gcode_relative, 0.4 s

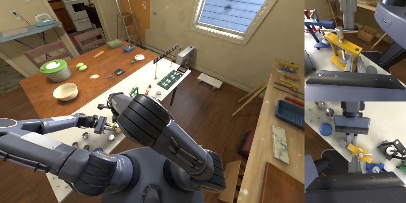R 343 223 154, -3 26 -97, 99 10 0, 0. L 324 263 65, -6 -85 -53, -100 7 0, 12. Camera 45 2 768, 59 -1 -81, -2 -100 0

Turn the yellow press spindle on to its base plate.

T1 G91 G1 X-8.0 Y16.4 Z-3.4 A0.0 B0.0 C0.0 S0.9
T2 G91 G1 X0.4 Y-0.1 Z0.2 A0.0 B0.0 C0.0 S0.0
